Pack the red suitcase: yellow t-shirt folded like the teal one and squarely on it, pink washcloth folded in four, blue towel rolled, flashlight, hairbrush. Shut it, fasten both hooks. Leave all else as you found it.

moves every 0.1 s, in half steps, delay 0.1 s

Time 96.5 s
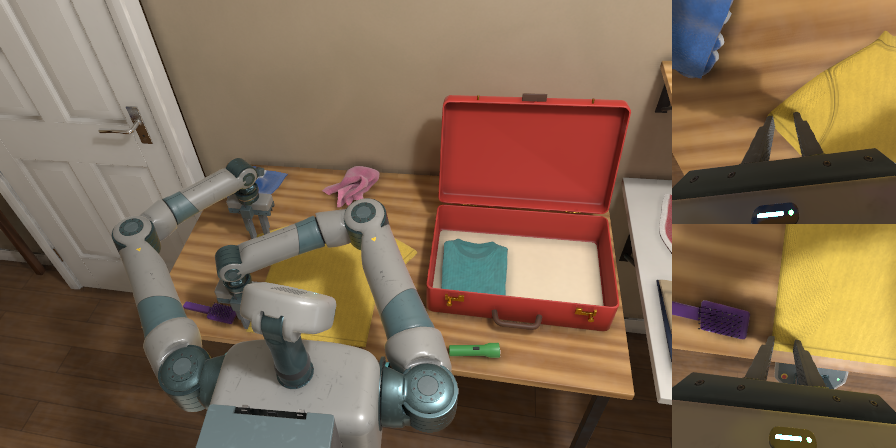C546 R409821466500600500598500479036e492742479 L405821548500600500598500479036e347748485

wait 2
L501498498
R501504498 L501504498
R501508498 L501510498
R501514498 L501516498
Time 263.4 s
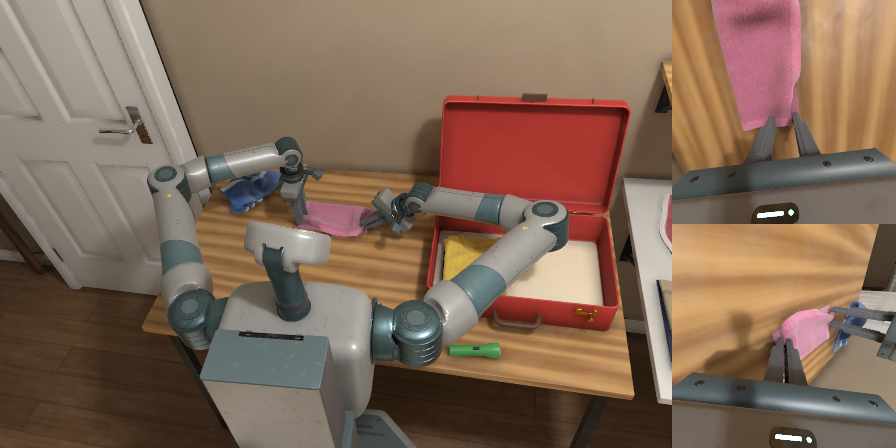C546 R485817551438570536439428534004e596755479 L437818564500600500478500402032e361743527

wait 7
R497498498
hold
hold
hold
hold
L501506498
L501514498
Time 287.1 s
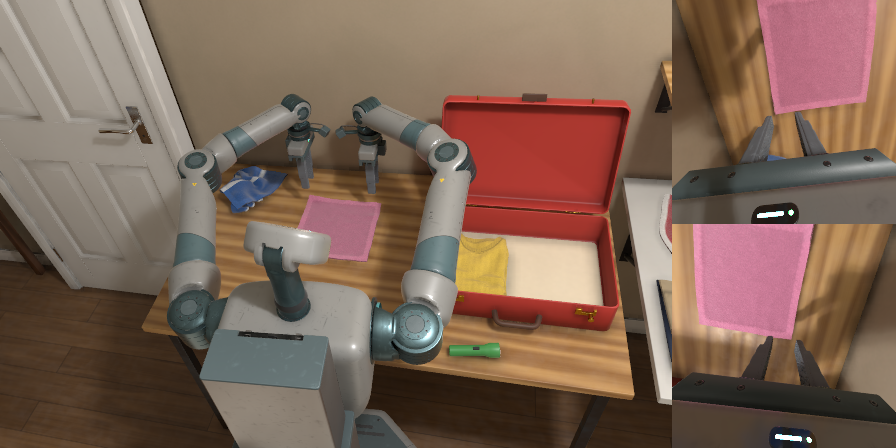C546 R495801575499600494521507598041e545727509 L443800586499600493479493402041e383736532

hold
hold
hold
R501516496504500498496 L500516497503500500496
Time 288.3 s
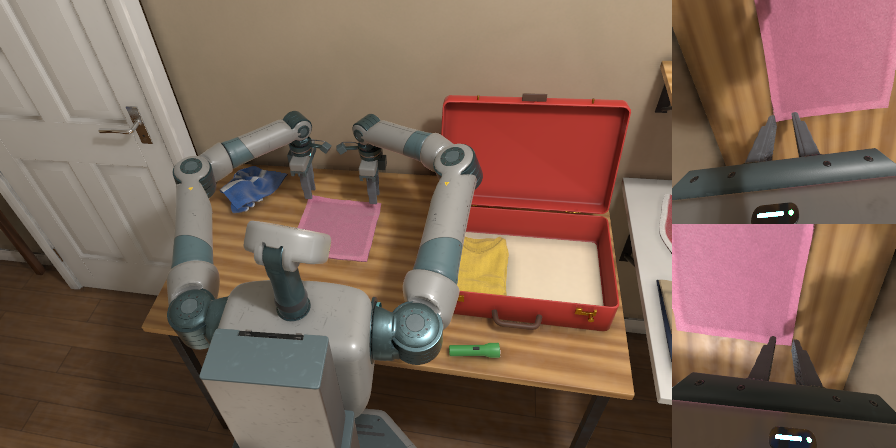C546 R495813574500600500522500597030e548732509 L444813586500600500478500402030e378742532

R501526498 L500526497
R500522497 L500522497
R501518498 L500518497
L501512498
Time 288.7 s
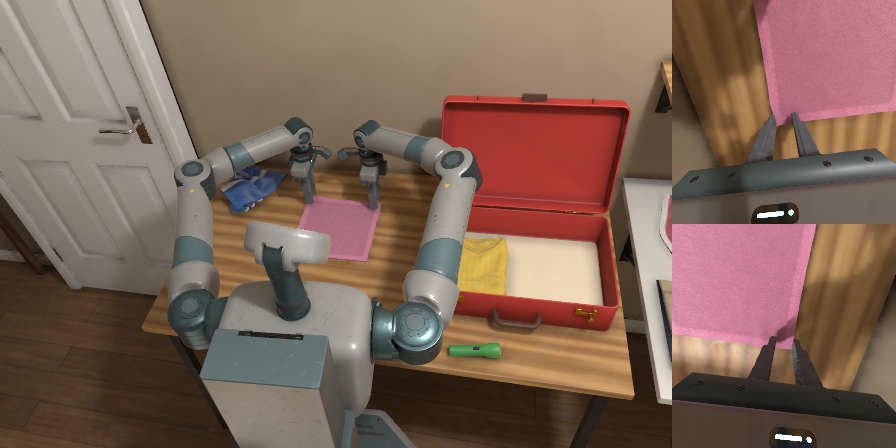C546 R495818574500600500522500597030e549735509 L444818586500600500478500402030e377745532

hold
R500500497
hold
hold
R500502497 L500500497
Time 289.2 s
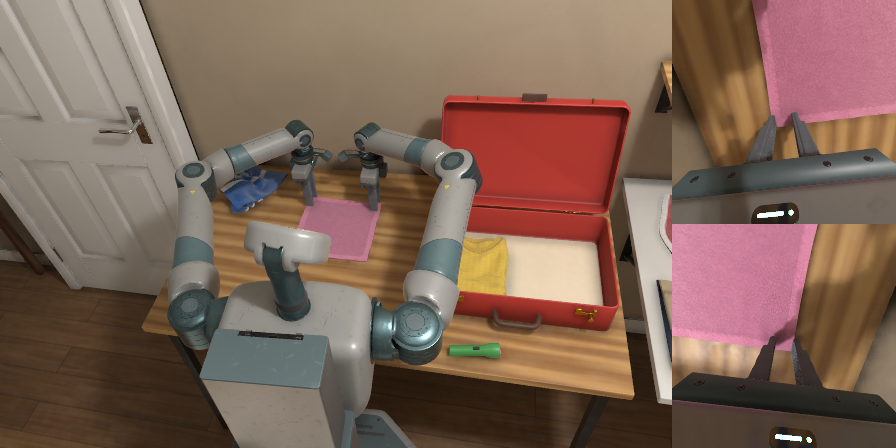C546 R495820574500600500522500597030e549736509 L444820586500600500478500402030e377746532

R501508498 L500506497
R501514498 L498514499
R501518498 L498518499
R498516499 L498518499
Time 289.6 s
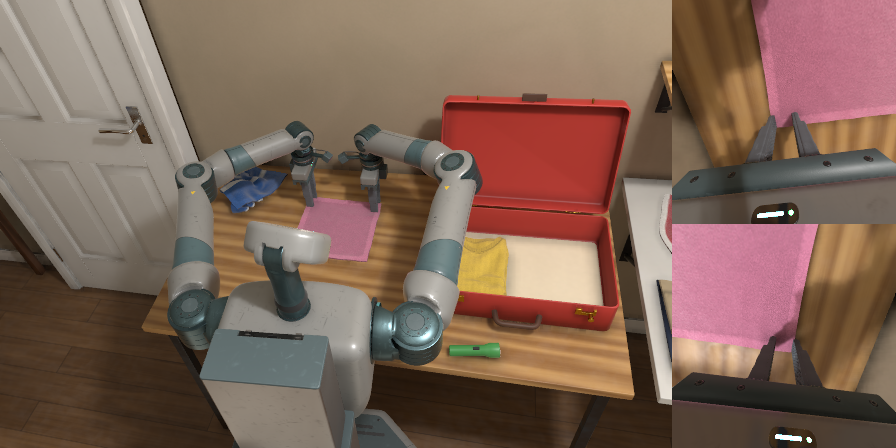C546 R496822574500600500522500597030e549737510 L444822586500600500478500402030e377747532

R500516497 L500516497
hold
R500510497500500500500 L501510498
R500508497
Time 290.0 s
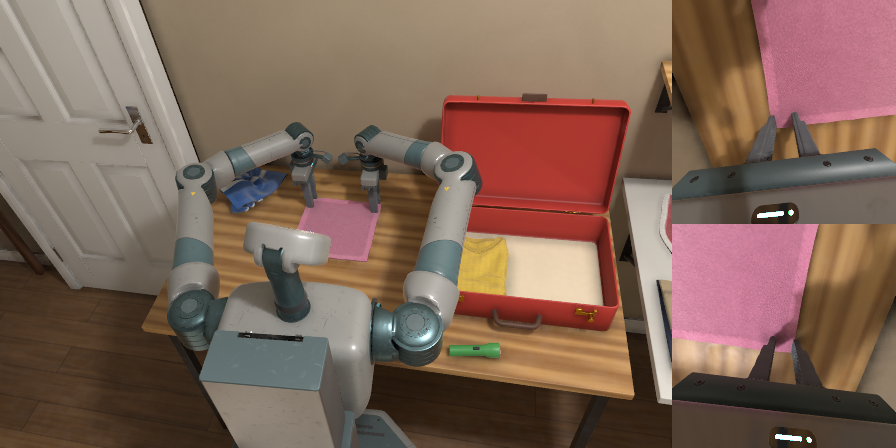C546 R495822574500600500522500597030e549738510 L444822586500600500478500402030e377747532

L501508498
hold
hold
R500506497500500500495 L500506497500500500495
R498506496 L499506494
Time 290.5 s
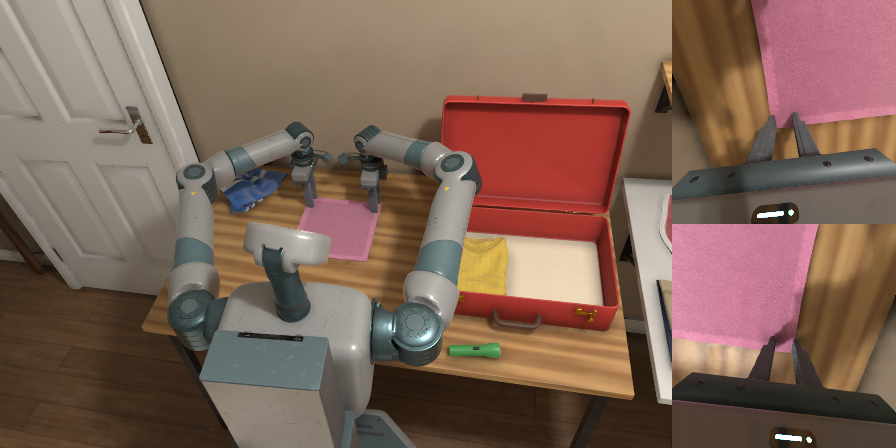C546 R495822574500600500522500597030e549738510 L444822586500600500478500402029e378748532

R498506493500500500494 L498506493500500500495
R499506492 L499506492
R499504492500500500494 L497506490500500500495
R498504489 L498506489
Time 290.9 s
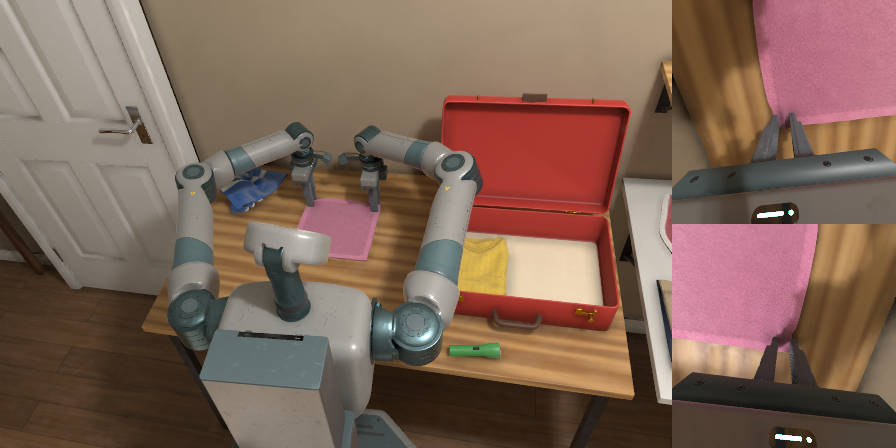C546 R495822574500600500522500597015e549738510 L444822585500600500478500402015e377747532

R498504489500500500495 L498506489500500500495
L498506489
R499506492500500500497 L497506490499500502497
R500506490 L497506490
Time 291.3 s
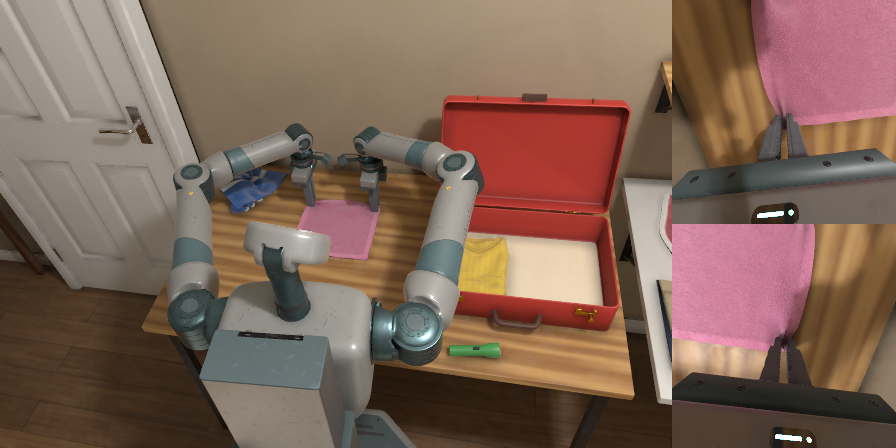C546 R495822573500600501522499597008e550737509 L443822584500600500478500402006e376747532

R498506489 L497506490
R498506489 L496506489
L497506490
hold
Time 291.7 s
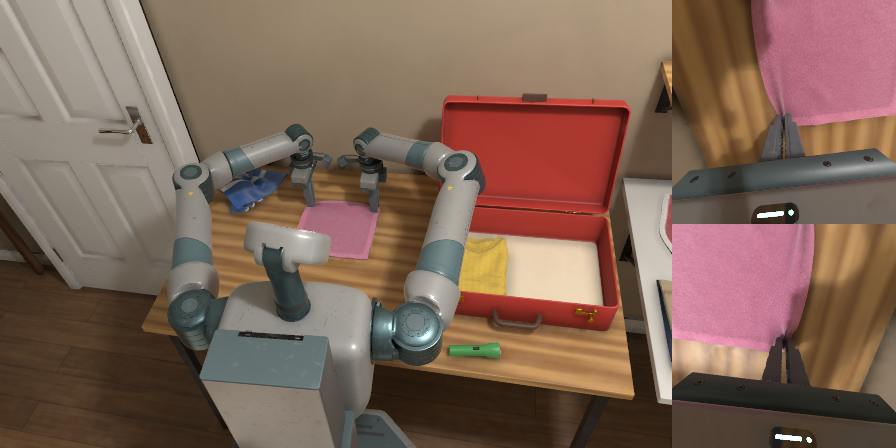C546 R495822572500600501522499597008e551737509 L443822583500600500478500402006e375747532

R499504494 L499506494
hold
R499506494
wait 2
R499490494503500500500 L499492494504502498500
R499474492507500498500 L499476492508502499500
